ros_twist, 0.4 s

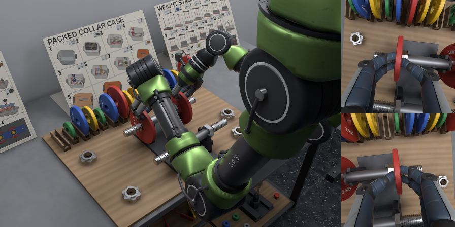R 605 -79 150, 38 -6 -92, -4 -100 5, 5, tips 0 -12 144, 12 10 147, -12 10 147. L 608 78 150, 37 5 -93, 2 -100 -5, 5, tips 0 11 144, 12 -11 146, -12 -11 146. Base. Camera -105 629 870, 57 -53 -62, -66 -75 4

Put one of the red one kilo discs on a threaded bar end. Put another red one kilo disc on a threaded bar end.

right_twist: {linear: {x: -0.001, y: 0.001, z: -0.001}, angular: {x: 0.00, y: 0.01, z: 0.00}}
right_gripper: {position: 0.013}
right_thumb: {thumb_x: 0.000, thumb_y: -0.041, thumb_z: 0.014}
right_index: {index_x: 0.000, index_y: 0.039, index_z: 0.014}
right_middle: {middle_x: 0.000, middle_y: 0.039, middle_z: 0.014}
left_twist: {linear: {x: -0.001, y: -0.001, z: -0.001}, angular: {x: 0.00, y: 0.00, z: 0.00}}
left_gripper: {position: 0.013}
left_thumb: {thumb_x: 0.000, thumb_y: 0.041, thumb_z: 0.013}
left_index: {index_x: 0.000, index_y: -0.039, index_z: 0.012}
left_middle: {middle_x: 0.000, middle_y: -0.038, middle_z: 0.011}
cmd_vel: {linear: {x: 0.000, y: 0.000}, angular: {z: 0.000}}
